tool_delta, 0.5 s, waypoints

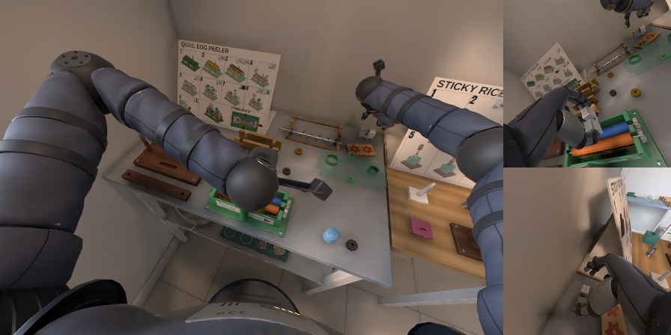R 468 447 574, 14 86 48, 96 0 -29, 66, tips 15 6 125, 24 87 125, 6 87 125, -10 40 66, -21 40 59. L 37 396 271, 2 99 16, -17 16 -97, 51, tips 15 -13 124, 23 -79 125, 6 -79 125, -10 -43 56, -22 -41 51. Base. Head 6 52. Camera 542, 0 79 61, 100 0 0

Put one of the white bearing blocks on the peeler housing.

R500500500500500500499t500500500i500500500r500500500l499500500 L556532527499504522485t502477496i499511498m500512497r500501500l501500501 B500500500
